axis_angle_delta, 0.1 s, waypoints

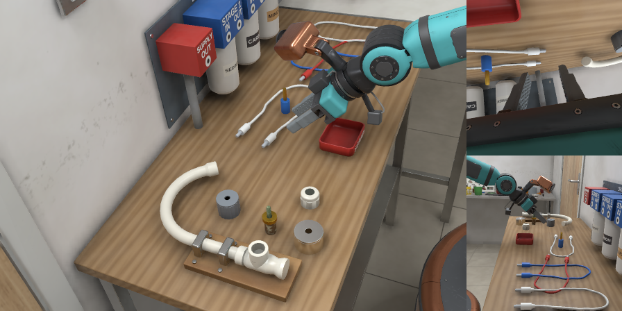R 559 186 90, 68 27 -69, -36 93 1, 45. Camera 104 885 755, 50 -55 -67, -80 -59 -11

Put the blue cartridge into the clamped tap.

position: 4.5 -8.6 0.0; rotation: -0.06 -0.05 -1.00 10.2
